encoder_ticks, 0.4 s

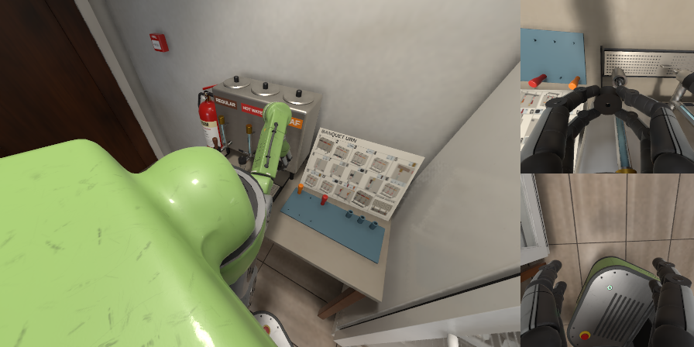R joints 0 -33 46 29 154 50 -31, 224 -234 436, -3 -15 -99, -89 -45 9, 126, tips 18 -74 147, 18 74 147, -18 74 147, -18 -74 147. L joints 43 -5 91 33 55 -138 -52, 443 525 961, 17 10 -98, -46 89 1, 21, tips 19 19 146, 18 -18 146, -18 -17 146, -18 19 146. Torso joints 649. Base. Head 58 46. Camera 74 70 1498, 37 59 -72, 85 -53 0
2047,1667,2568,2374,3804,2620,1695,126,18,-74,147,18,74,147,-18,74,147,-18,-74,147,2542,1993,3082,2423,2679,473,1455,21,19,19,146,18,-18,146,-18,-17,146,-18,19,146,649,0,0,2048,2711,2568

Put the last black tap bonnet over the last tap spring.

2047,1667,2568,2374,3804,2620,1696,126,18,-74,147,18,74,147,-18,74,147,-18,-74,147,2583,2026,3058,2394,2700,466,1425,6,19,6,141,18,2,138,-18,2,138,-18,2,139,649,0,0,2048,2711,2568
